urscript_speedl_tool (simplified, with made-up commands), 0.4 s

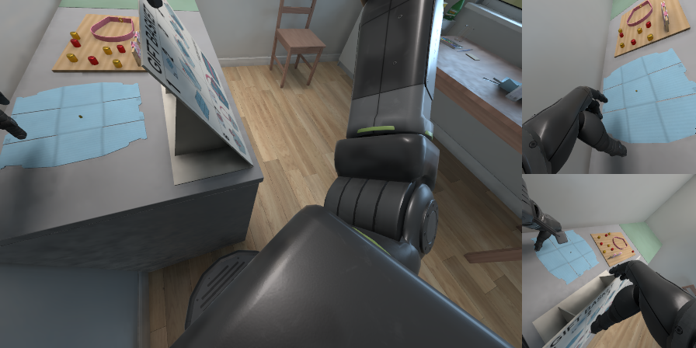R -154 78 314, 0 100 0, -70 0 71, 96, tips 15 -12 123, 21 106 124, 4 106 125, -13 107 122, -28 104 102. L -428 269 254, 0 100 -1, 71 -1 -71, 65, tips 15 8 124, 16 -100 125, 6 -44 75, -10 -40 67, -21 -39 60. Base. Head -45 52. Camera 380, 11 85 51, 99 -12 0

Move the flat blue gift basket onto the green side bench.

right: speedl(in_tool([-0.001, 0.000, 0.000, 0.00, 0.00, 0.00]), a=5)
right: rq_move(0)
right: set_thumb([0.000, 0.000, 0.000])
right: set_index([0.000, 0.000, 0.000])
right: set_middle([0.000, 0.000, 0.000])
right: set_ring([0.000, 0.000, 0.000])
right: set_little([0.000, 0.000, 0.000])
left: speedl(in_tool([0.108, -0.141, 0.089, 0.01, 0.00, -0.09]), a=5)
left: rq_move(162)
left: set_thumb([0.000, -0.041, -0.035])
left: set_index([0.000, 0.046, -0.043])
left: set_middle([0.000, 0.000, 0.000])
left: set_ring([0.000, 0.000, 0.000])
left: set_little([0.000, 0.000, 0.000])
set_base([0.000, 0.000, 0.000])
set_head([0.00, 0.00])
